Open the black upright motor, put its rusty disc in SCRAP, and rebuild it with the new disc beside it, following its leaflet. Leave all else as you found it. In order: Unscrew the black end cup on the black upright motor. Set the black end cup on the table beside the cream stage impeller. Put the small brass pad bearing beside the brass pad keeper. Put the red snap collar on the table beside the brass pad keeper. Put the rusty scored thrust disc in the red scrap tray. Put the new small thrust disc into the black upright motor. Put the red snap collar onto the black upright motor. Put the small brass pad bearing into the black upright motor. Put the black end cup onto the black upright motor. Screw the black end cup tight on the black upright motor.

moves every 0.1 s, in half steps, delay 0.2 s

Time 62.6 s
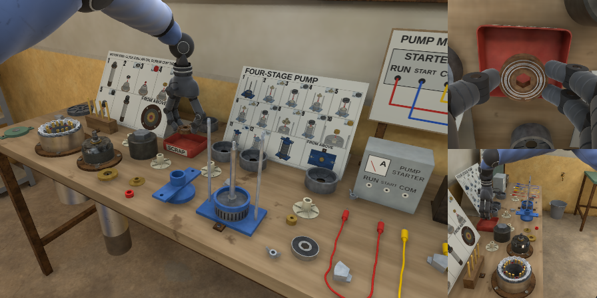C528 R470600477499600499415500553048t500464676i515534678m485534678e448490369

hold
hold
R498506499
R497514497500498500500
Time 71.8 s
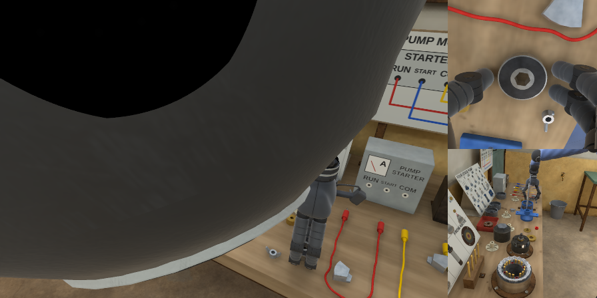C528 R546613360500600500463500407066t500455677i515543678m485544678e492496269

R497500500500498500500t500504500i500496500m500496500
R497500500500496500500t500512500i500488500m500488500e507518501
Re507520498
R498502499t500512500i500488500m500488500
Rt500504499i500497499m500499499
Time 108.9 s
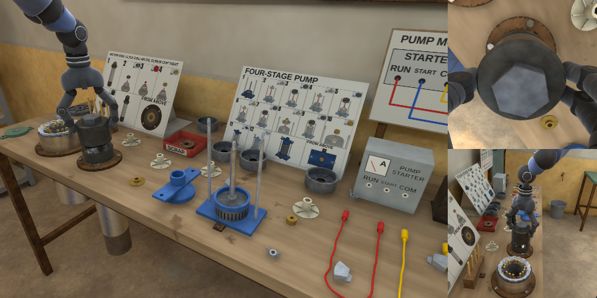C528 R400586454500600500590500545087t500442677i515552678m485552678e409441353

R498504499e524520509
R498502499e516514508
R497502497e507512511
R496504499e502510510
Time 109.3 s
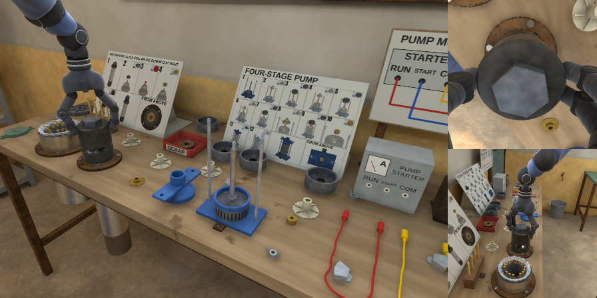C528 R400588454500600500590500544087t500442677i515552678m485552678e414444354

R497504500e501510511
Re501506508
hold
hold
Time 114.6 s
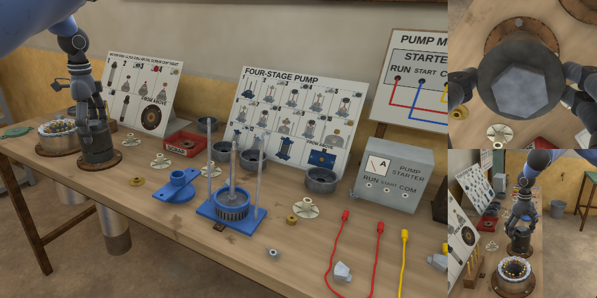C528 R400591454500600500486500599092t500440676i515554678m485555678e452482360

R498498499499400502500t500494500
R497496500500398500500t500499500
R497498500500398500500i500502500e477470499
R499498502500396500500
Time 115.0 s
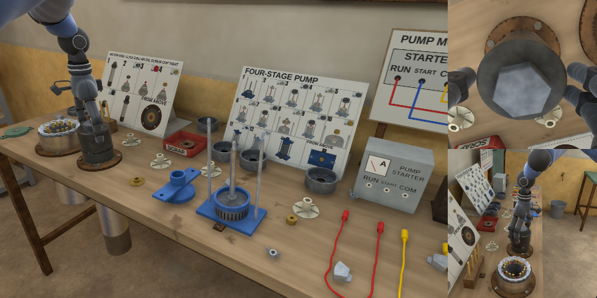C528 R400591454500600500428500569106t500434677i515562678m485562678e448476359

R497496500500402500500
R498498499500408500500e487488500
R498498499500410500500
R497498500500406500500
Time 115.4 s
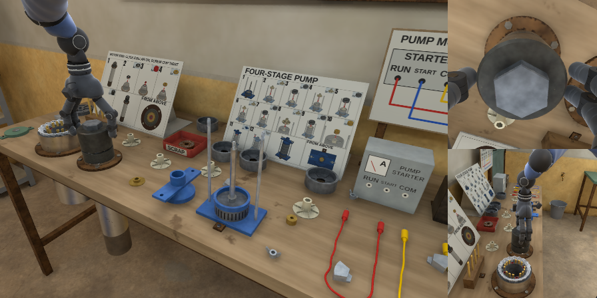C528 R400591454500600500400500505104t500436677i515563678m485562678e444470358

R497496500500400500500e472470500
R497498500498396499500
R497496500500394500500
R497496500499392502500e467466496
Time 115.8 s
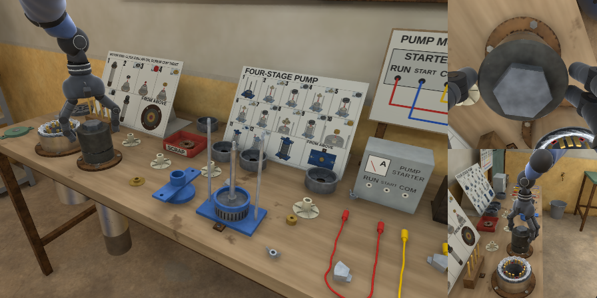C528 R400591454500600500421500438104t500436677i515563678m485562678e438464357

R498496499499392502500
R497498500500392500500
R498498499500392500500e461468497
R500496500500392500500
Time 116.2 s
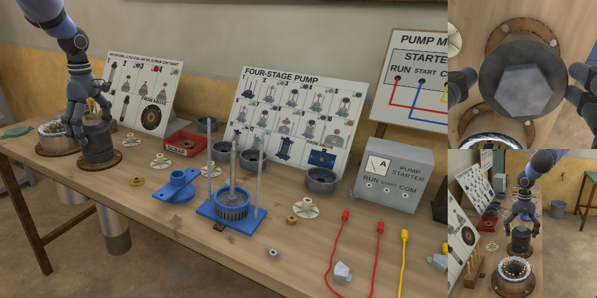C528 R400591454500600500488500401104t500436677i515563678m485562678e430456356

R497496500500392500500
R497496500500394500500e456472500
R500498500499394502500
R500496500499392502500e452474502
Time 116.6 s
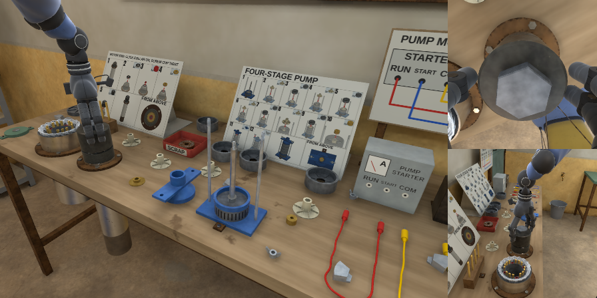C528 R400591454501600500562500421104t500436677i515563678m485562678e421449356

R498496499500392500500
R496498499500392500500
R497498500499402502500
R499498502499440502500
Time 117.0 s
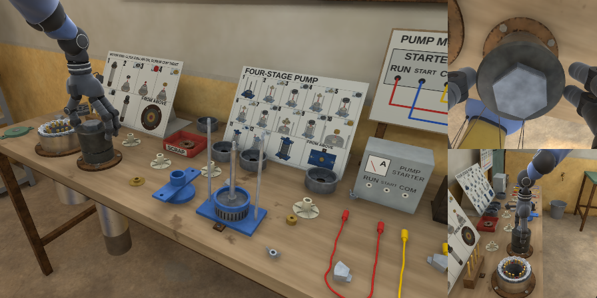C528 R400591454500600500599500488104t500436677i515563678m485562678e410443356

hold
R498498499502498501500
hold
hold
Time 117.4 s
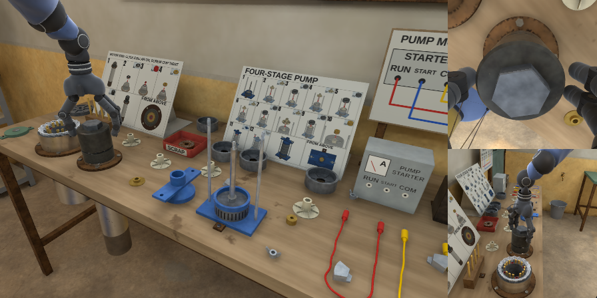C528 R400591454500600500599500515104t500436677i515563678m485562678e407442356

R496498499501504498500t500506500i500495500m500496500
R493498499t500513500i500488500m500489500e510506503
R494498498500504500500i500488500m500489500e512508505
Rt500496500i500488500m500489500e507506504
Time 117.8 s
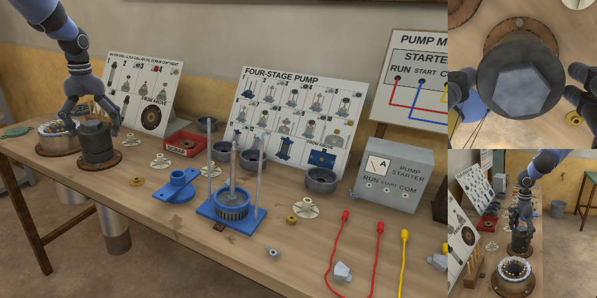C528 R400591454500600501599500513095t500441677i515558678m485558678e408442355

R498498499t500501500i500496500m500497500
R496498499500504500500t500514499i500489499m500490499
R494498498500526500500t500528497i500482498m500483498
R496498499500554500500t500529497i500479498m500479498
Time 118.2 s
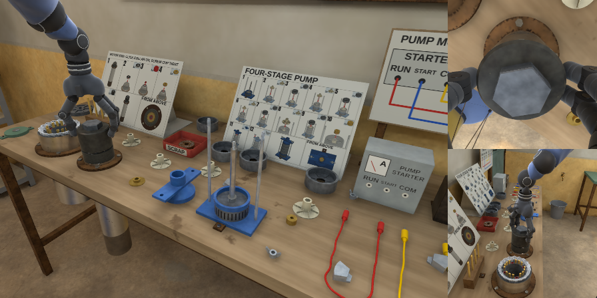C528 R400591454500600501599500512091t500441677i515554678m485554678e408442355

R496498499500582500500t500531496i500474497m500475497
R496498499500600500500
R496498499500608500500
R496498499500608500500
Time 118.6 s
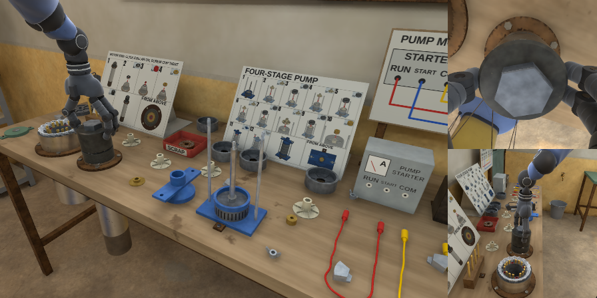C528 R400591454500600501592501460088t500444677i515554678m485554678e417446355

R496498499500608500500e545534506
R496498499500608500500
R496498499500608500500
R496500499500608500500
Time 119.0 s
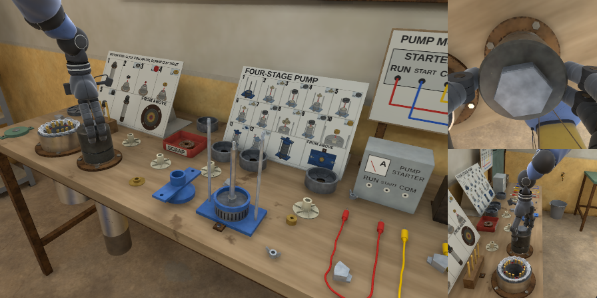C528 R400591454500600500536500407088t500444677i515554678m485554678e426453355

R496500499501608498500e538538511
R494498498501608498500
R494500498500608500500
R496500499500606500500e534542510
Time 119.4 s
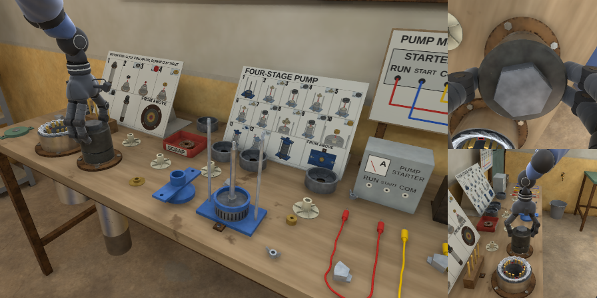C528 R400591454500600500469500405088t500443677i515553678m485553678e433459356

R496500499500606500500
R494500501501604498500
R496500499501604498500e528538510
R494500498500602500500
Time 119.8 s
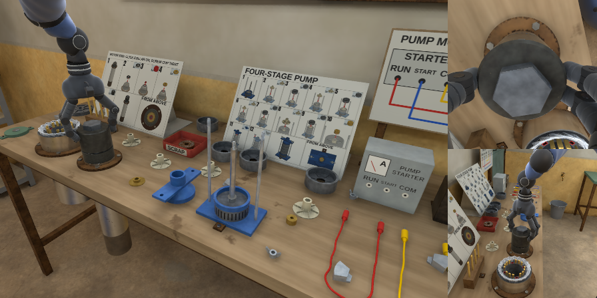C528 R400591454500600500411500454088t500443677i515553678m485553678e441466357

R493500499500602500500
R494500498500602497500e519538511
R494500498500602497500
R494500498500604497500e518534510
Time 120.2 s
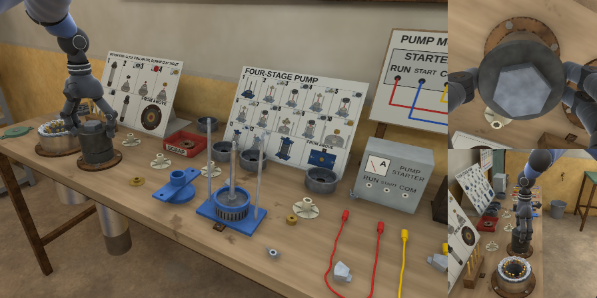C528 R400591454499600500407499535088t500443677i515553678m485553678e448476359

R494500498500604500500
R493500499498602499500e514532511
R493500499498602499500
R491500498498584499500
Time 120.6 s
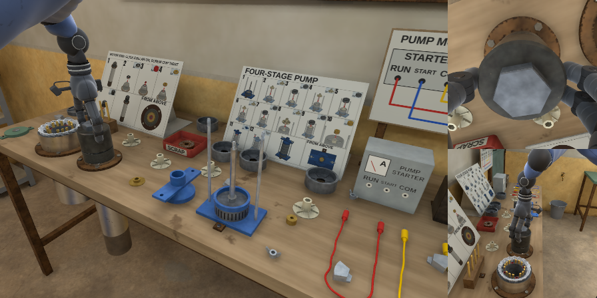C528 R400591454499600500456499590087t500443677i515553678m485553678e452483360

R494500498500544500500
hold
R491500498498500499500
hold
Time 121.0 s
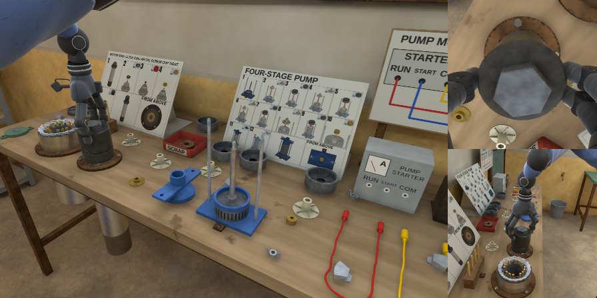C528 R400591454499600501493499600088t500443677i515553678m485553678e454486361

hold
R497498500500500500500
hold
hold
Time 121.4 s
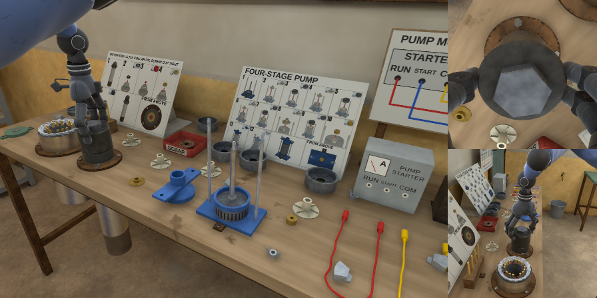C528 R400591454500600500493500600088t500443677i515553678m485553678e454486361

hold
R497498500500500500500
hold
hold
hold
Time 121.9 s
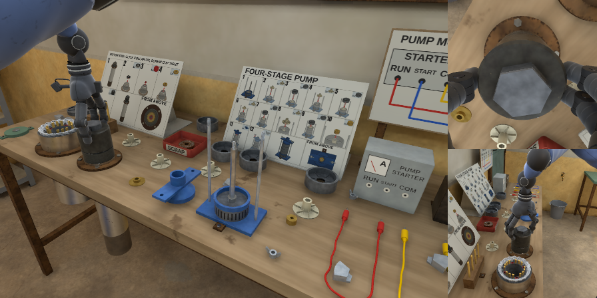C528 R400591454499600501494499600088t500443677i515553678m485553678e454486361

R496498499498494499500t500524497i500481498m500482498e493492502
R493500499498488499500t500508500i500494500m500494500e486482501
R491500498498484499500t500499500i500501500m500501500e484476500
R494500498500478500500t500498500i500502500m500502500e486476499
R494500498499450502500t500497500i500502500m500503500
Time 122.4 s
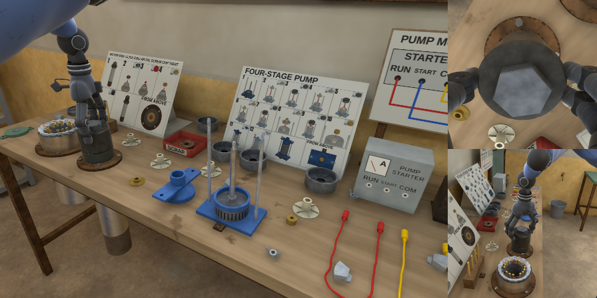C528 R400591454500600500489500599089t500442677i515554678m485554678e452483360

R496498499497418500500t500496500i500503500m500503500e481474497
R497498500500400500500t500494500i500507500m500507500
R497496500500398500500t500497500e477468496
R498498499500398500500m500504500
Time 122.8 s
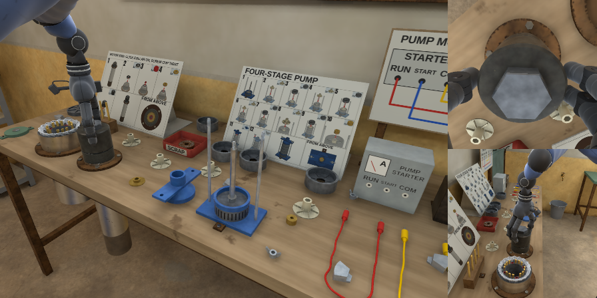C528 R399591454500600500448500585097t500438677i515557678m485558678e448477359

R500496500500398500500e474466497
R500498500499402502500e483480499
R497496500500408500500
R497500500500412500500
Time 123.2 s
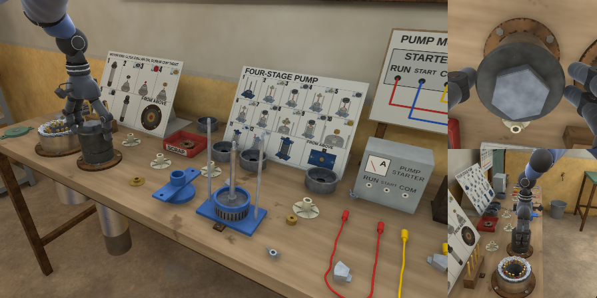C528 R400591454500600500404500528104t500436677i515562678m485563678e444470358

R497496500500406500500
R497498500500400500500
R497498500500396500500e469468500
R498498499500394500500
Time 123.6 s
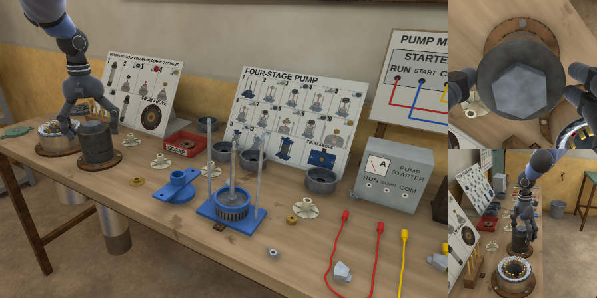C528 R399591454500600500405500470104t500436677i515562678m485563678e441467358

R498496499500394500500
R497496500500394500500e462468499
R499496502500392500500
R497496500500392500500
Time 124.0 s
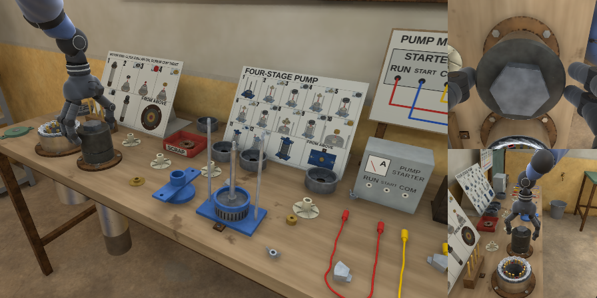C528 R399591453500600500452500412104t500436677i515562678m485563678e434459357

R498498499500394500500e459470500
R498498499500394500500
R498496499500392500500
R497496500499392502500e452474502
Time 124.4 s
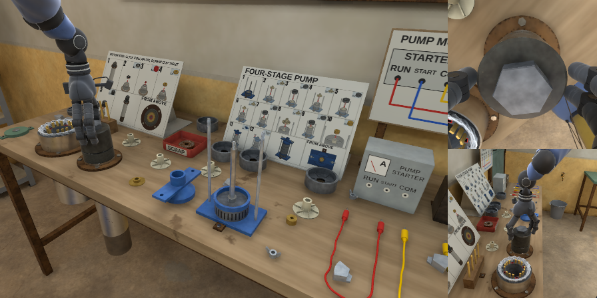C528 R399591454500600500537500407104t500436677i515562678m485563678e422450356

R499498502499394502500
R499498502500394500500
R500498500500392500500
R498496499500402500500e451480506
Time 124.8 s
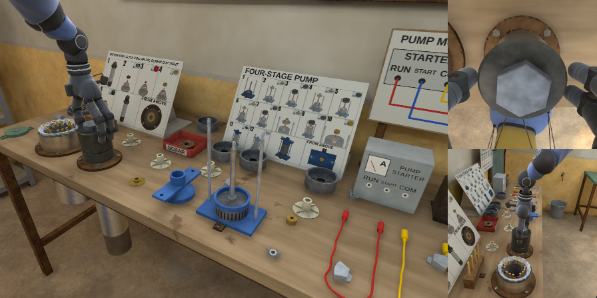C528 R399591454500600500592500460104t500436677i515562678m485563678e412444356

R497496500500440500500
hold
hold
hold
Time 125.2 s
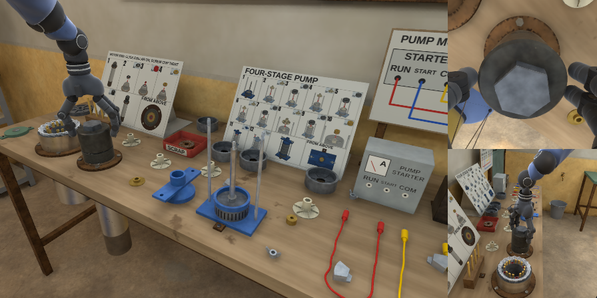C528 R399591454500600500599500515104t500436677i515562678m485563678e405441356

R498498499500502500500t500507500i500495500m500495500e514508501
R497498497500504500500t500514500i500488500m500488500e523512501
Rt500512500i500488500
R497498500t500496500i500488500m500488500
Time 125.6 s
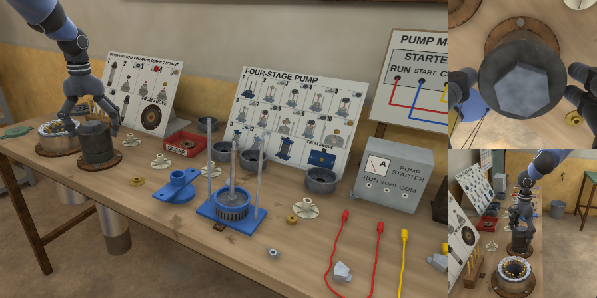C528 R399591454500600500599500515102t500438677i515561678m485562678e406441356

Rt500501500i500496500m500497500
R497498500500506500500t500515499i500489499m500490499
R494498501500528500500t500528497i500481498m500483498
R496498499500554500500t500530496i500479498m500480498
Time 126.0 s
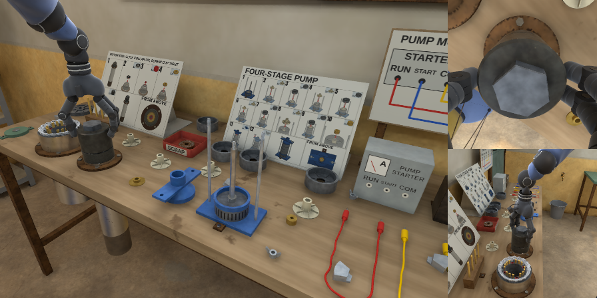C528 R400591454500600500599500513091t500440677i515554678m485554678e407442355

R497498500501582498500t500531495i500474497m500475497
R497498500501602498500t500531495
R497498500500610500500e554532503
R497498500500610500500
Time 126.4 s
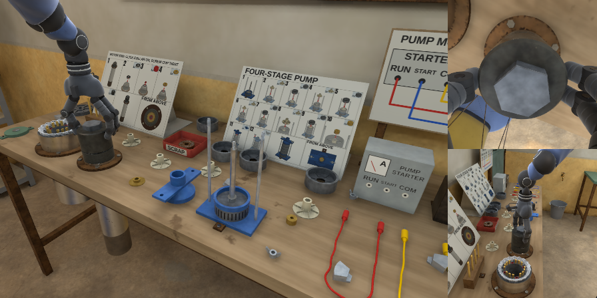C528 R399591454500600500597500478088t500444676i515554678m485554678e413445355

R497498500501608498500
R497498500501608498500e547536505
R496498499500606500500
R496498499500606500500e542538506
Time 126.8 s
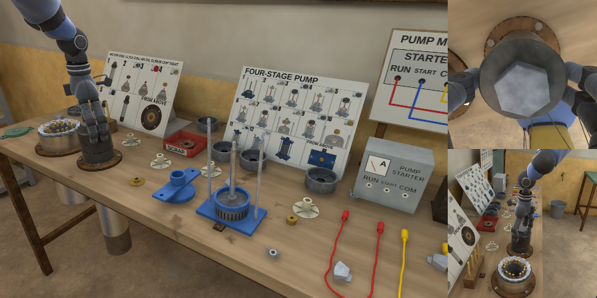C528 R399591454500600500544500410088t500444676i515554678m485553678e426453356

R496498499501606498500
R496498499501608498500
R497500497501608498500e539540506
R497500497501606498500
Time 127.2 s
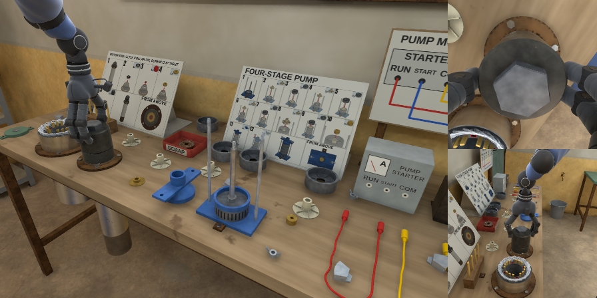C528 R400591454500600500468500405087t500443676i515553678m485553678e435460357

R496500499501606498500e532538508
R496500499501604498500
R494498498501602498500
R494500498501602498500e528536507
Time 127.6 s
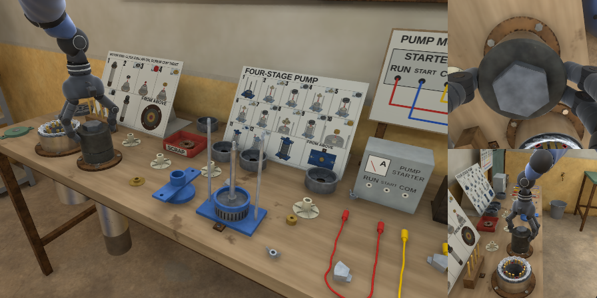C528 R400591454500600499411499455087t500443676i515553678m485553678e442468358

R494500498501602498500
R494500498500602497500
R494500498500602497500e517536511
R493500496500602497500
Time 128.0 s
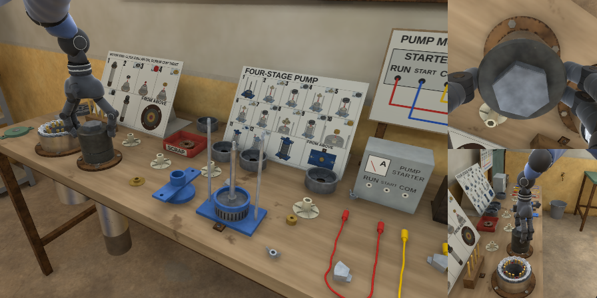C528 R400591454499600500404499527087t500443676i515553678m485553678e448476359

R493500496498600499500e514532511
R493500496498600499500e511530512
R491500498498602499500e510532513
R491500498498580499500
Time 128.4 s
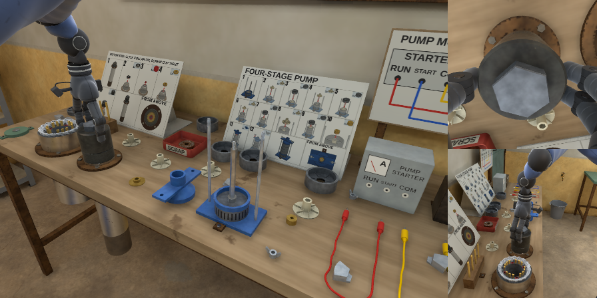C528 R400591454499600501440499580087t500443676i515553678m485553678e451481359

R491500498498540499500
hold
hold
R497498500500500500500
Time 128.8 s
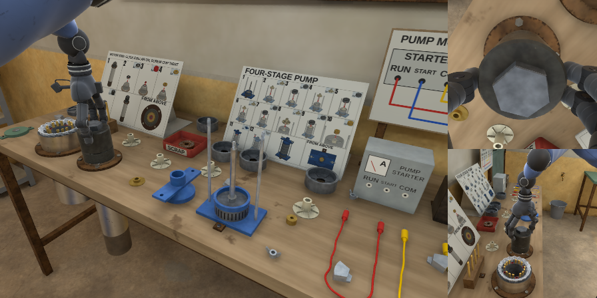C528 R400591454500600501492499600087t500443676i515553678m485553678e454485360

hold
hold
hold
R497498500500500500500
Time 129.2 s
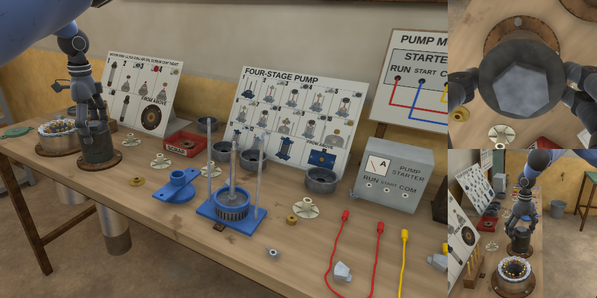C528 R400591454500600501492499600087t500443676i515553678m485553678e454485360

hold
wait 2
Rt500530496i500477497m500478497
R493498499498494499500t500514499i500489499m500489499e492492504
R491500498498486499500t500499500i500500501m500500501e483480504
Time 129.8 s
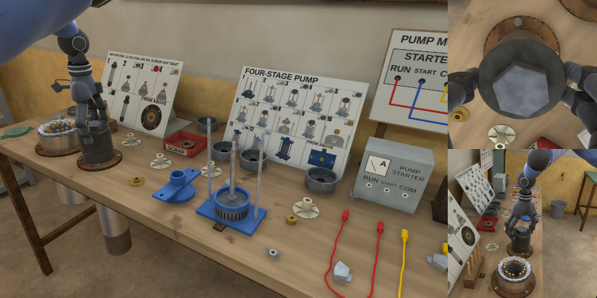C528 R400591454499600501492499600087t500443676i515553678m485553678e454485360

R491500498497484500500t500498500i500501500m500501500e480476502
R491498498497478500500t500497500i500502500m500502500e482476500
R496498499498450499500t500497500i500503500m500503500e482476500
R497498500500418500500t500494500i500508500m500507500
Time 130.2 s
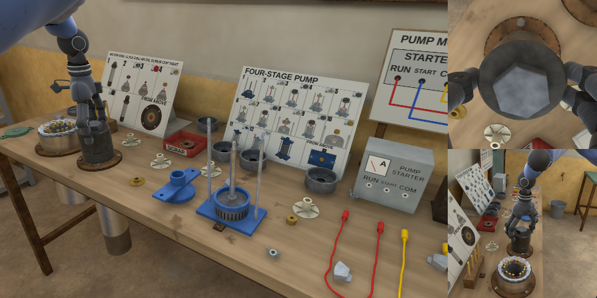C528 R400591454499600500484500599092t500441676i515555678m485556678e450480360

R498498499500400500500t500496500i500507500m500507500e480470496
R498498499499398502500i500504500m500504500
R497496500500402500500e476468498
R499498502500408500500
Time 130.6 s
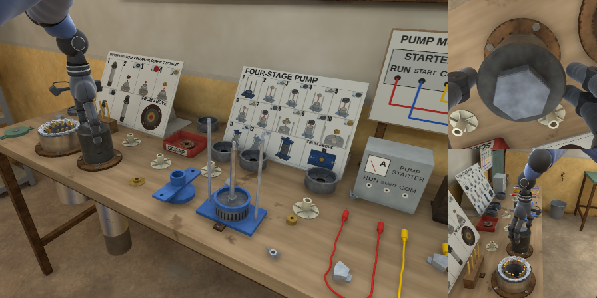C528 R399592454500600500439500579103t500436676i515561678m485561678e448476359

R499496502500410500500e487484500
R497498500499406502500
R497498500500400500500
R497498500500396500500e471468497
